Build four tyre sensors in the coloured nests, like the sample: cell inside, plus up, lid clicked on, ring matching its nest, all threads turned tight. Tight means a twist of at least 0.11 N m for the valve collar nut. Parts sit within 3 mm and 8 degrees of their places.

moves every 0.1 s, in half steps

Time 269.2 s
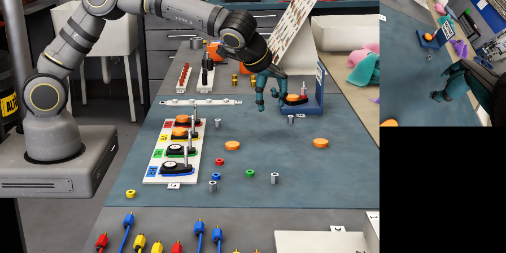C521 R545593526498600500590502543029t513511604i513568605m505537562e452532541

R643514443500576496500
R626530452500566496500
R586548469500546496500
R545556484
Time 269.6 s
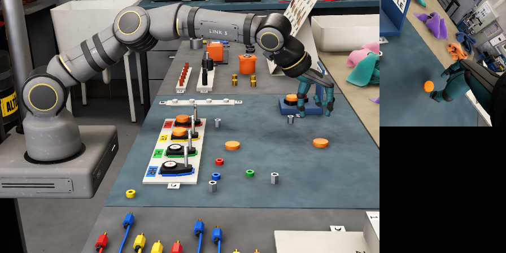C521 R567597518499600500600501505029t513511604i513568605m505537562e467550538

R516542494
hold
hold
R501502498
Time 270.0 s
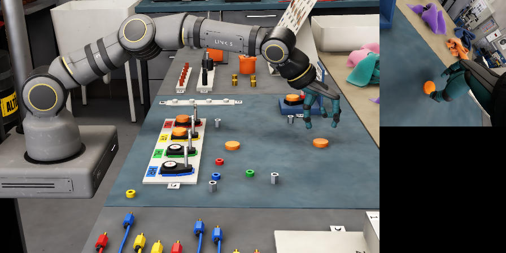C521 R569602518500600500600500502029t513511604i513568605m505537562e469553538

hold
hold
hold
R498522499
R498546499
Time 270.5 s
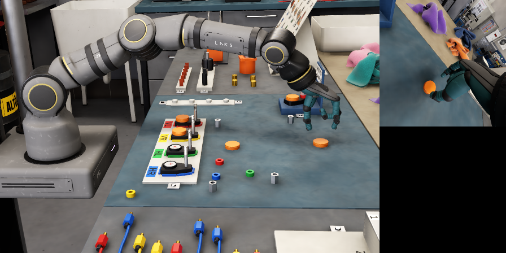C521 R569604517500600500600500502029t513511604i513568605m505537562e469553538

R500556500
R500552500
R500532500500502500500
Re505508509
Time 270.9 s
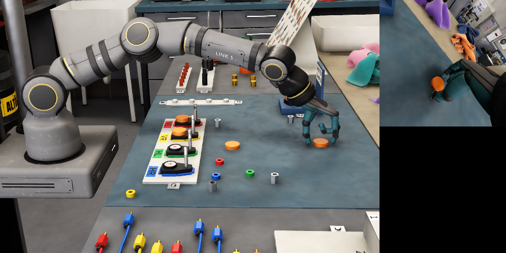C521 R569612517500600500600500501029t513511604i513568605m505537562e470555539

hold
hold
hold
hold
Rt500505500i500495500
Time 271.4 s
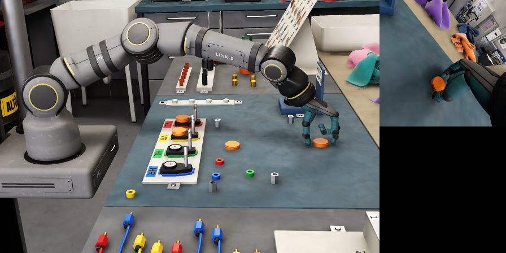C521 R569612518500600500600500501028t513511604i513568605m505537562e470556540

hold
Rt500505500i500495500
Rt500504500i500495500
Rt500504500i500495500
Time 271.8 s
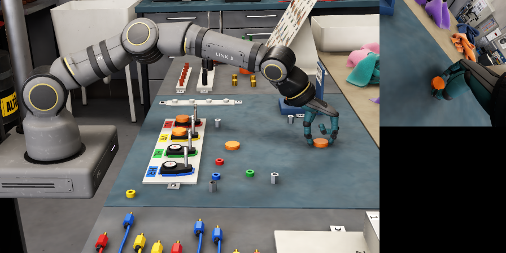C521 R569612518500600500600500501020t513517605i513562605m505537562e470556540

Rt500504500i500495500
Rt500502500i500498500
Rt500506499i501493499m500500499
Rt500511497i501489497m500500497
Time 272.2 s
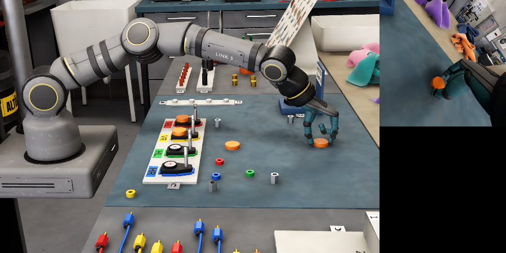C521 R569612518500600500600500501018t513518605i513560606m505537561e470556540

Rt500512497i501488497
R501488498t501513497i502487497m500500497
R501466498i502488497m500500497
R495432497500498500500
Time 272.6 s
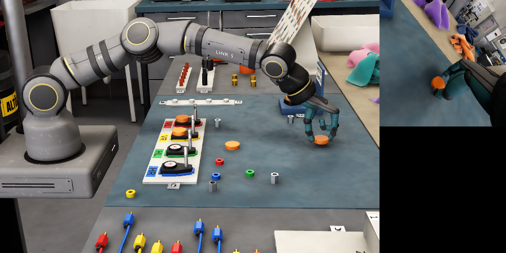C521 R570609518500600500600500501017t513518604i513559605m505537557e470555540

R489396495500496500500m500500497
R459392484500490500500
R416420468500478500500
R375460455500468500500m500500498
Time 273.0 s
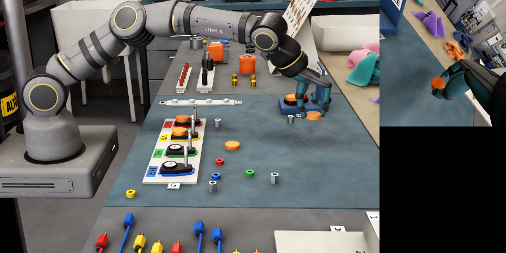C521 R561593514501600500600500509017t513518604i513559605m505537555e464546539

R351486450500462500500e408396488
R345498449499460502500e408412479
R343500448501460503500m500501499e412428475
R343500448501460503500
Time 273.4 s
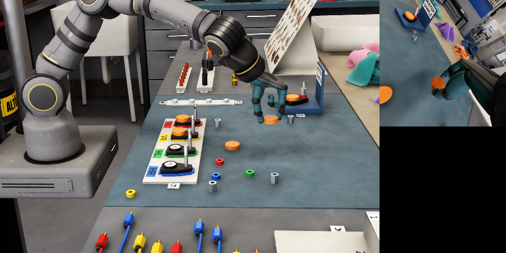C521 R535592505501600500595499531018t513518604i513559605m505537553e448529536

R344500446501460503500
R346502447501460503500
R346502447501458503500
R346502447501458503500
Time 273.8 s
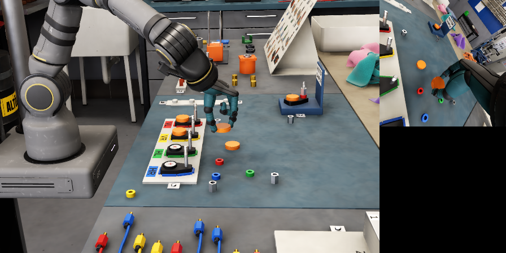C521 R508593496501600500585499553018t513518604i513559605m505538553e435522531

R346500445499460502500
R362508450499464502500
R392522461501472503500
R430538475501480503500
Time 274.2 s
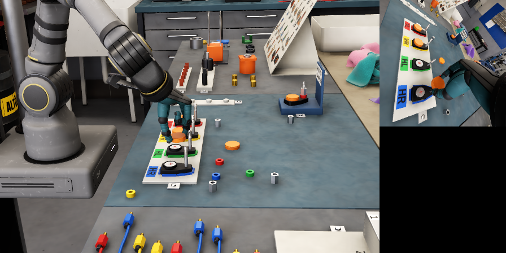C521 R486594488501600500573499568018t513518604i513559605m505538553e427519528

R464550487
R485546495
hold
R500512500
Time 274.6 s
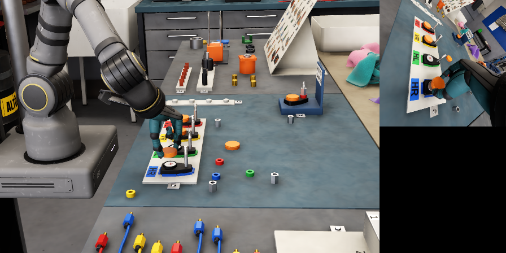C521 R483601487500600500571500571018t513518604i513559605m505538553e430520526

Rt502513497
hold
hold
hold
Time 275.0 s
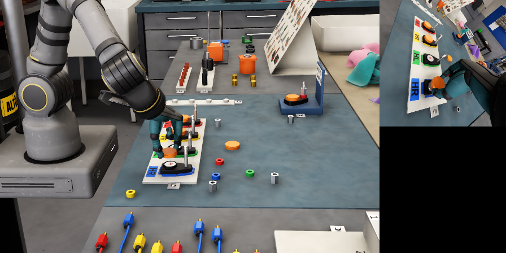C521 R483601488500600500571500571018t514518604i513559605m505538553e430520526

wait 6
R502500501
hold
hold
R503514499
R503528499
R503536499
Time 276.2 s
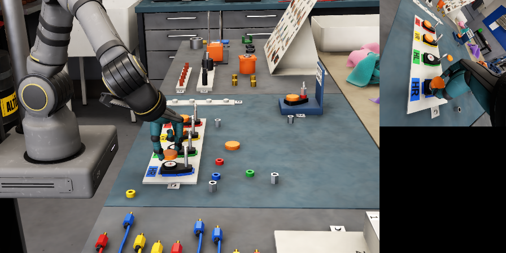C521 R484603488500600500571500570018t514518604i513559605m505538553e431521526

R501532498
hold
hold
R500502500
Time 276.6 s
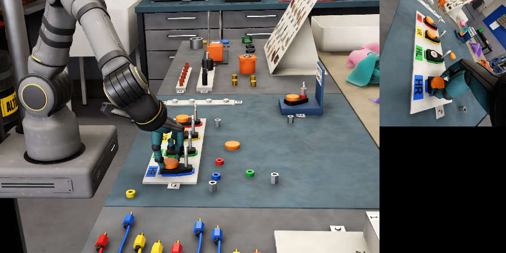C521 R484607487500600500571500571018t514518604i513559605m505538553e433522525

hold
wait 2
Rt500506499i500494499
Rt501500500i500499500
Rt500499500i500501500
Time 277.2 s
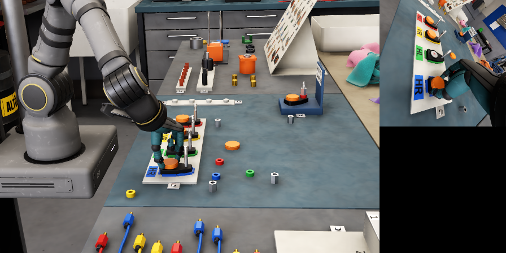C521 R484607487500600500571500570019t514517604i513560605m505538553e433522525

Rt500498500i500501500
Rt500498500i501502500
Rt500497500i501503500
Rt499495500i500505500m500499503
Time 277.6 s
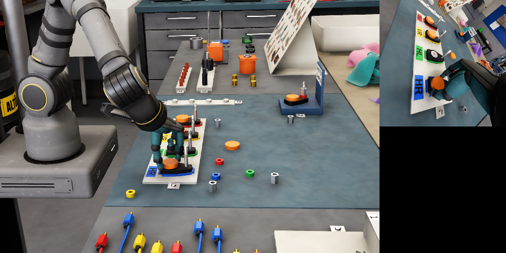C521 R484607487500600500571500570023t514515604i514563605m505538553e433522525

Rm500500505
Ri499503500m500500505
Rm500500505
Rm500499504
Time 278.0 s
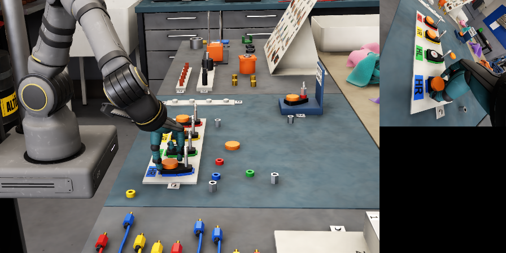C521 R484607487500600500571500570028t513511604i513567605m505537559e433522525

Rm500499504
R501492498i500501500
R497478496
R486474487
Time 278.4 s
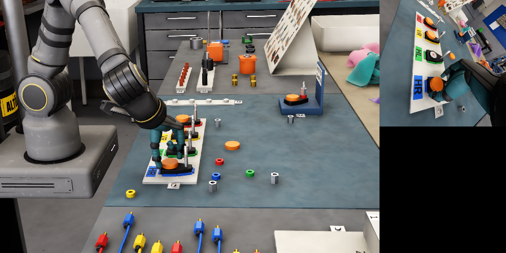C521 R483606487500600500571500570028t513511604i513568605m505536562e433521525

R471482473e498500499
R468496469
R478510476
R490518488
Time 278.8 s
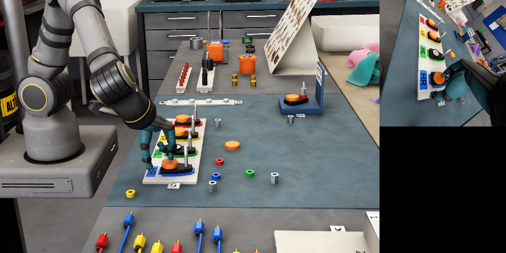C521 R479605483500600500571500571029t513511604i513568605m505536562e433522525

R497522496
R499520497
hold
R501518498i500498501
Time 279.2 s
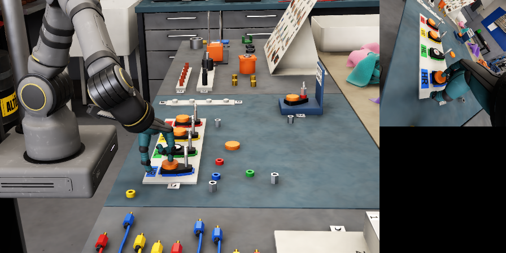C521 R478606483502600501571498570029t513511604i513569605m505536562e434522524

hold
hold
R502498501i500497501
R508480506497502505500
R537466529497512505500i501497500
